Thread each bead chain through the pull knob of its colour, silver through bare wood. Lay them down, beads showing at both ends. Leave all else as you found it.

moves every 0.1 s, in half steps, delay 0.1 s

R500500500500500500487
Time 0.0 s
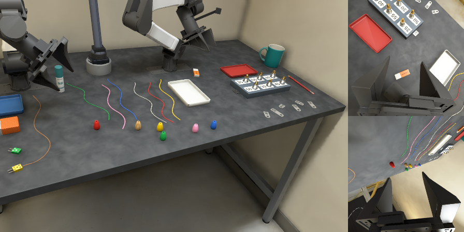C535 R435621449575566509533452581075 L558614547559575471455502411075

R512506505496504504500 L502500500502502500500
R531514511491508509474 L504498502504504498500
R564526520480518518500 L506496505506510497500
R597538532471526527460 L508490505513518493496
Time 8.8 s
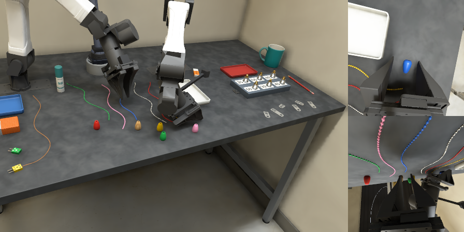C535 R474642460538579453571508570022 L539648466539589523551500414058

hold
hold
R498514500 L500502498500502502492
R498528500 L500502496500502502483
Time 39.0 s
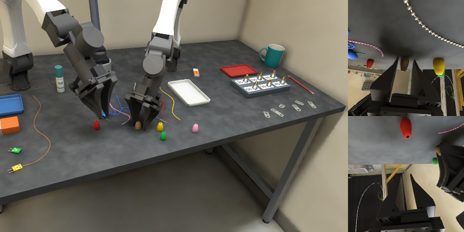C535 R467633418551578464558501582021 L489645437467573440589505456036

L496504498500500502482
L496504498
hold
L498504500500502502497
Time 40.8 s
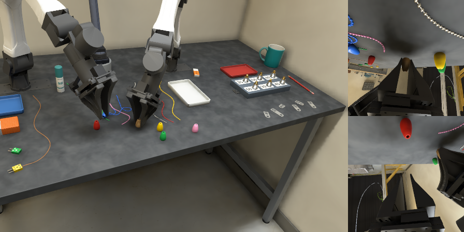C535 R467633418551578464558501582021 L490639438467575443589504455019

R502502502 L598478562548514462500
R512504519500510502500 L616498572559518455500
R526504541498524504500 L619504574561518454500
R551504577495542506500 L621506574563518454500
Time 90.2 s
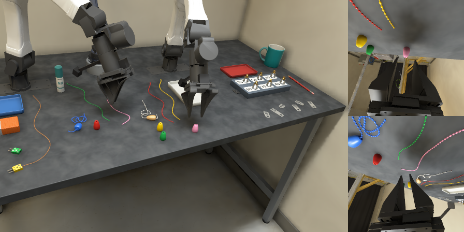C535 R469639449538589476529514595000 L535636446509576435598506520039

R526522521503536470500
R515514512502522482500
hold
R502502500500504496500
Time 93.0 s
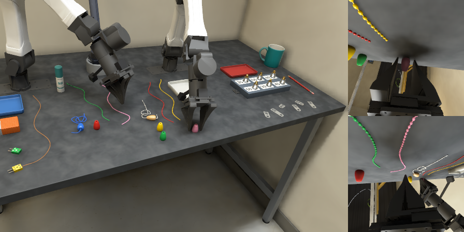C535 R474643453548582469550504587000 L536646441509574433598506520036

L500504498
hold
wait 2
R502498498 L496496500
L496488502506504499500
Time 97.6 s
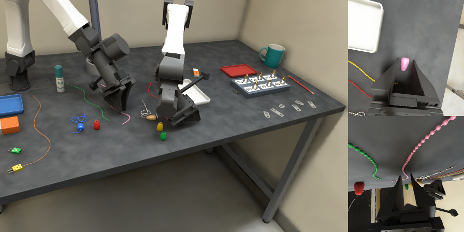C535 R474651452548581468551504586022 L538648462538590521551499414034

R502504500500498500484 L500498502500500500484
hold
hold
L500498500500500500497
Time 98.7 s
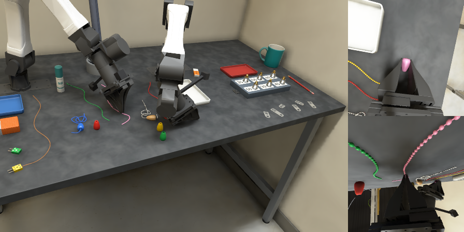C535 R474651452548582468550504586003 L538648462538590521551499414019

hold
R502498502500494498500 L500488500
R502492502500488496500 L500476500498500504500
R502478502503476492500 L494456499488498515500
R502462502505464488500 L482444498477496530500
R502448504506448484500 L454448500467494545500
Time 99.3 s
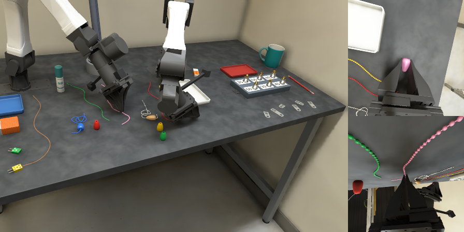C535 R474649452553581474542502591003 L538643462533593517552498414019

R501440508506438482500 L428464501461494554500
R501438506504438482500 L407478503456492562500
R500442504504444484500 L401488504454492562500
R500450502503456486500 L397490504454492564500
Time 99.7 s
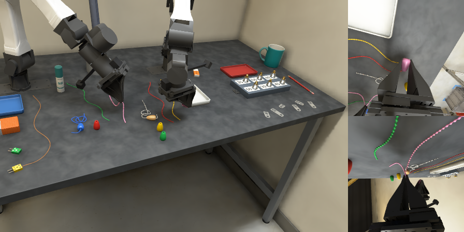C535 R474639453567575499506496600003 L524637462498600494557496418019

R500462502503470490500 L397490504454492564500
R500474502503484494500 L397488506454492564500
R500484502 L401488510454490564500
R502488502 L402488513454490562500
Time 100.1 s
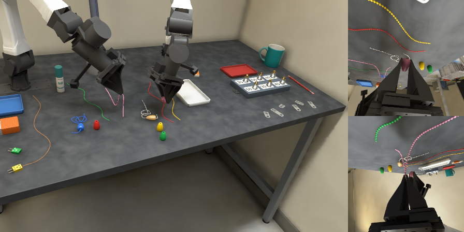C535 R474632453570571512489494599003 L503635464456581461564497423019

R502490502 L406488511456492560500
R500488502 L413490510463496551500
R498488502 L419494506472498539500
R498482502500498498500 L428500495484498525500
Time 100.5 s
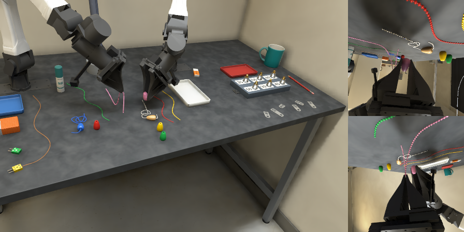C535 R474631453570571512488495599003 L488633465437554444567501426019

R500476502500496496500 L437502482493500513500
R502462502503494492500 L450502473
R502452500503492486500 L463502472
R500442498504490482500 L474500475
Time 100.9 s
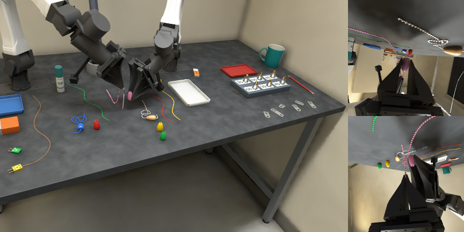C535 R475626453572568514486494599003 L477634462433545441567503426019

R500438498504490482500 L482498480
R500442498506492484500 L487498485
R500452500505492486500 L493496489
R500466502503494490500
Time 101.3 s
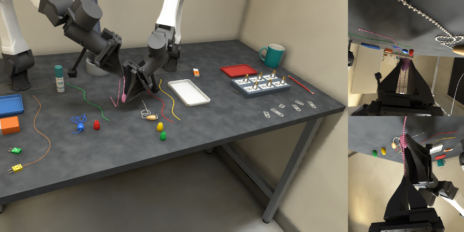C535 R475615453578559519481493598003 L474634459433546441567503426019

R500478504
L500498496
R500494502500498498500
hold
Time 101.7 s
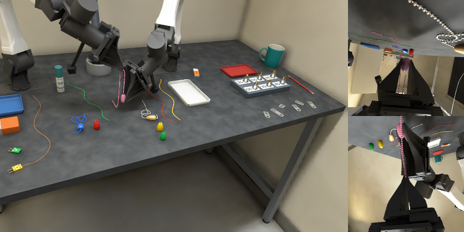C535 R475612453580557521479493598003 L474633459433545441567503426019

hold
hold
hold
hold
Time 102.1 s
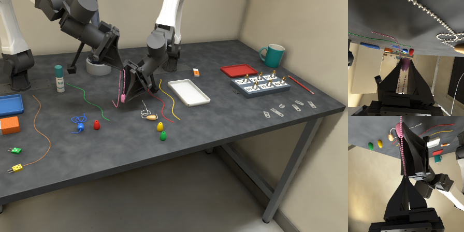C535 R475611453580556521479493597003 L474633459433545441567503426019

hold
hold
hold
hold
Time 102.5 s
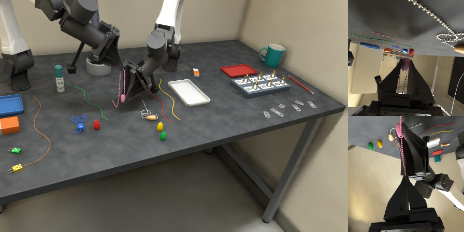C535 R475611453580556521479493597003 L474633459433545441567503426019

hold
hold
hold
hold
hold
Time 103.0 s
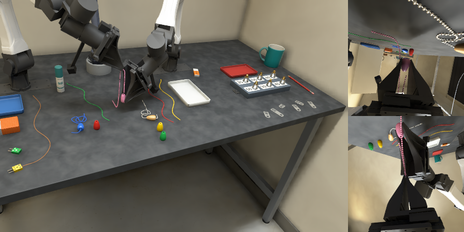C535 R475611453580556521479493597003 L474633459433545441567503426019

L503494492498498500500
L503490488496496500500
L503486486494496499500
L505486486492494499500
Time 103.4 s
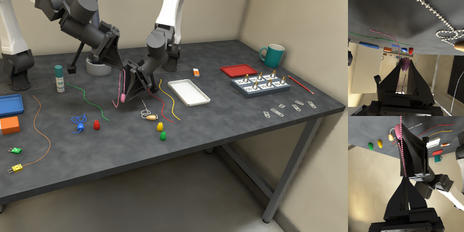C535 R475611453580556521479493597003 L474632458434545440568501427019

L503488490
hold
hold
L502496500500498500500
L506494505
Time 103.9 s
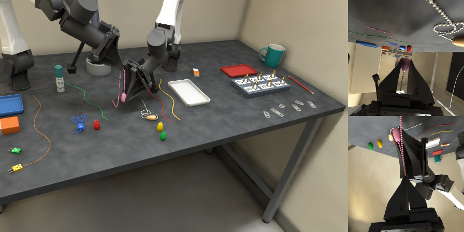C535 R475611453580556521479493597003 L475631457435544438569499427019

L506488505
R500500502 L502484502498498500500
R500508498 L502486498
R503518494 L506492497
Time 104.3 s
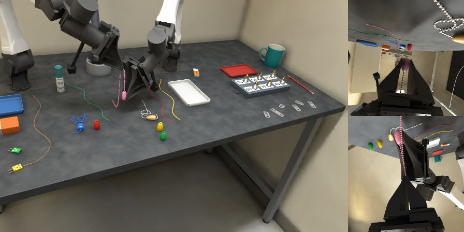C535 R475612453580556521479493597003 L475629457435543437569498428019

R507534491 L509496495500500500500
R509548487 L511496489
R512556485 L512498485
R512554483 L510502485
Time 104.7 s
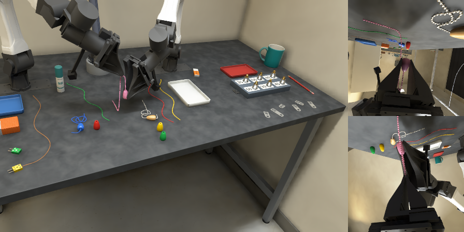C535 R476619451580557522479493597003 L477628455436542436570498428019

R509542487 L507502489
R505526490 L505502492
R504512496
R502506498 L500502500
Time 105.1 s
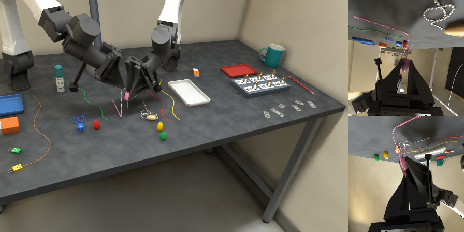C535 R477626449580556521479493597003 L478628453436542436570498428019

hold
R502500500
R502500500500498500507
hold
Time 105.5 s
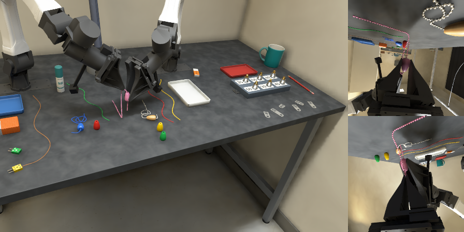C535 R477626449580557522479493597009 L478628453436542436570498428019

hold
hold
R498496500500502500500
R476490498500514502500
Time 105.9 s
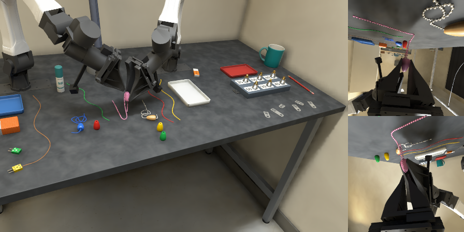C535 R477626449579557522479493597009 L478628453436542436570498428019

R445484489499530508500 L498502502500502498500
R405488469500556518500 L500504500503508486500
R371502445503578526503 L502508496505516468500
R355522424505592531503 L505516494510528443500
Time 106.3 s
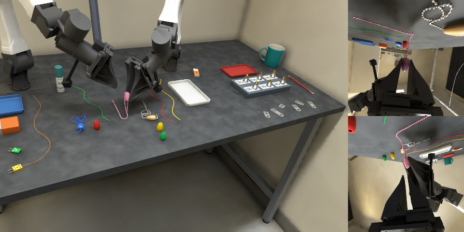C535 R466624445579562502503493600009 L478628453436546438567495426019

R356536414505594531495 L509524495514540421500
R365544417505588529500 L512528497517548405500
R378544430507578527500 L514532499518552397500
R408534451506558521500 L514538499518554393500
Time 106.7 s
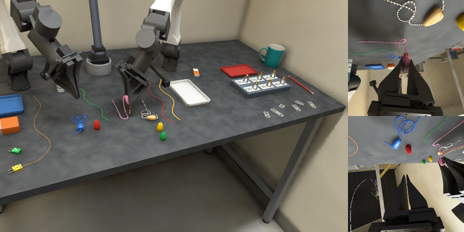C535 R441630429556574462559497581004 L479632452455579458538474411019

R443522468505538513500 L514540501518556393500
R471514485 L517540496518556395500
L517538488518554401500
R494504501502502502500 L516530475516546413500
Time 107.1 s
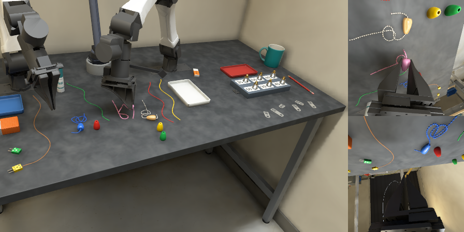C535 R431633423541578453575500566004 L482640451506597475485476404019

L513522467513536431500
L510518461508524455500
L510516459504514476500
L508516461501506490500
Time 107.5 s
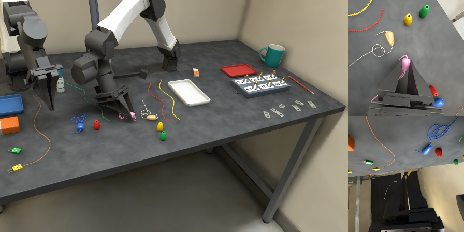C535 R431633423540579453576500565004 L484644445538590477459494409019

L509514469
L506512478
L505508486
hold
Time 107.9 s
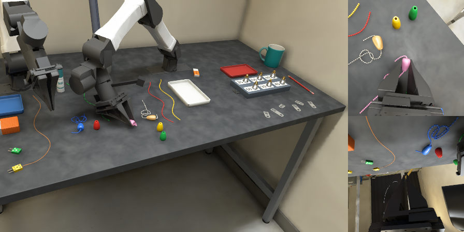C535 R431633423540579453576500565004 L485646440540589476458495410019

hold
hold
L500504496
L500508496
L502508496
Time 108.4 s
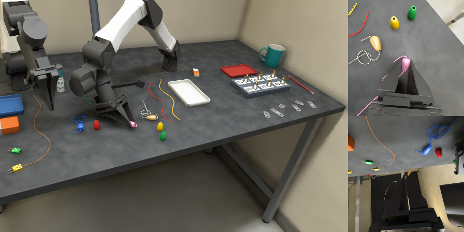C535 R431633423540579453576500565004 L485647439540589477458495410019

L502508496
hold
L500506498
hold
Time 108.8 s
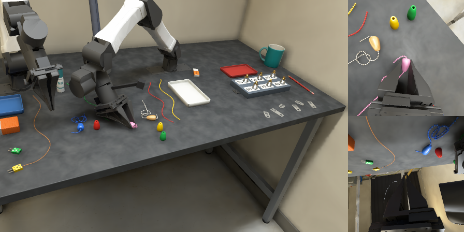C535 R431633423540579453576500565004 L486648439540588476458495410019

hold
L498506498500500500521
hold
hold
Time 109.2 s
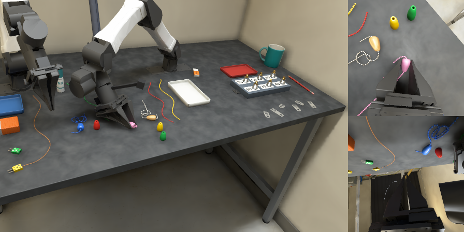C535 R431633423540579453576500565004 L486648439541588477458496410040

hold
L500502498
L498498500
L498492500
